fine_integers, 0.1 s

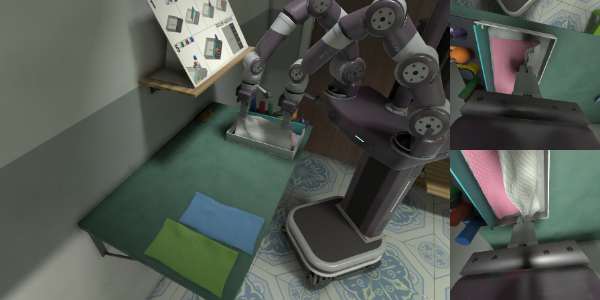R 470 -242 116, 11 -10 -99, 70 71 0, 2. L 341 -116 117, 6 -6 -100, 70 71 0, 2. Base. Camera 810 646 704, -21 -74 -64, -96 29 -1
46981,-24249,11634,11349,27824,-755,225,34088,-11605,11701,11643,28337,-500,239,0,0,0

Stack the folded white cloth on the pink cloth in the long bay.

46976,-24338,11523,11349,27825,-770,0,33981,-11701,11715,11641,28336,-497,0,11,17,1
